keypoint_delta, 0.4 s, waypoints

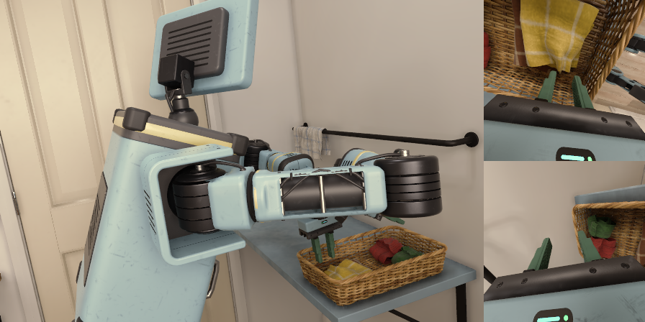R 377 348 964, 76 58 28, -55 81 -20, 49. L 174 472 1021, 7 100 3, -92 7 -38, 31. Base. Camera 1352, -2 17 98, 99 13 0

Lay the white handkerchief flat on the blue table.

R500500500 L500475506501501502510497503 B500500500
